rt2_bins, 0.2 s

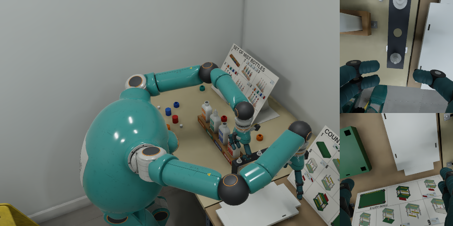R 551 -329 1031, 0 -1 -100, 0 100 -1, 126, tips 0 -75 146, 12 74 147, -12 74 147. L 438 -107 975, -1 3 -100, 23 -97 -3, 45, tips 0 31 130, 12 -30 130, -12 -30 130. Base. Camera 52 -1117 2078, 8 77 -63, 98 -17 -8

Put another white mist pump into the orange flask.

0 128 128 128 128 128 128 0 128 128 128 128 128 128 128 128 128 128 128 124 128 128 128 183 128 123 127 128 132 128 128 131 128 128 128 128
